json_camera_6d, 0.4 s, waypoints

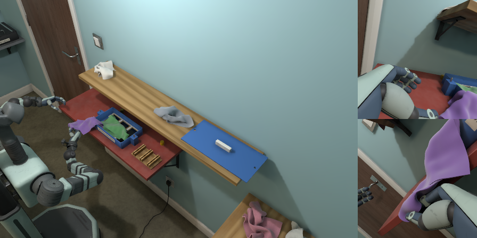R -697 56 1848, -62 -66 43, 78 -44 45, 0, tips 15 36 104, 18 43 106, 4 38 104, -11 38 102. L -760 -86 1837, 84 54 -3, -46 68 -57, 52, tips 13 -7 104, 18 -72 105, 3 -72 105, -10 -72 102. Base. Camera 2116, 1 -73 -69
{"right": {"position": [-0.697, 0.056, 1.848], "rotation": [0.111, -0.613, -0.782, 0.778, -0.436, 0.452], "gripper": 0.000, "thumb": [0.015, 0.036, 0.104], "index": [0.018, 0.043, 0.106], "middle": [0.004, 0.038, 0.104], "ring": [-0.011, 0.038, 0.102]}, "left": {"position": [-0.760, -0.086, 1.837], "rotation": [0.289, -0.493, -0.820, -0.463, 0.678, -0.571], "gripper": 0.052, "thumb": [0.013, -0.007, 0.104], "index": [0.018, -0.072, 0.105], "middle": [0.003, -0.072, 0.105], "ring": [-0.010, -0.072, 0.102]}, "base": [0.000, 0.000, 0.000]}

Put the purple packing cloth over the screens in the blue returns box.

{"right": {"position": [-0.690, 0.005, 1.779], "rotation": [-0.225, -0.819, -0.528, 0.714, -0.507, 0.482], "gripper": 0.000, "thumb": [0.017, 0.065, 0.086], "index": [0.015, 0.022, 0.095], "middle": [0.004, 0.030, 0.099], "ring": [-0.011, 0.038, 0.102]}, "left": {"position": [-0.760, -0.086, 1.837], "rotation": [0.289, -0.493, -0.820, -0.463, 0.678, -0.571], "gripper": 0.052, "thumb": [0.013, -0.007, 0.104], "index": [0.018, -0.072, 0.105], "middle": [0.003, -0.072, 0.105], "ring": [-0.010, -0.072, 0.102]}, "base": [0.000, 0.000, 0.000]}
